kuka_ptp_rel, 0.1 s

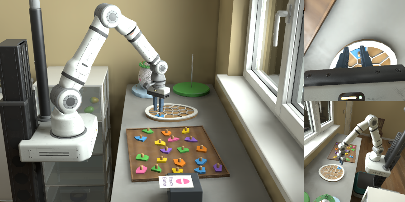R joints -30 27 115 0 39 -21, 472 238 72, 0 1 -100, -77 64 0, 25. Torso joints 409. Camera 407 -1610 809, 2 94 -35, 100 -2 0

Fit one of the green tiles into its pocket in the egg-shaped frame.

PTP_REL {A1 0.94, A2 -1.13, A3 1.80, A4 -0.70, A5 -0.46, A6 7.57}
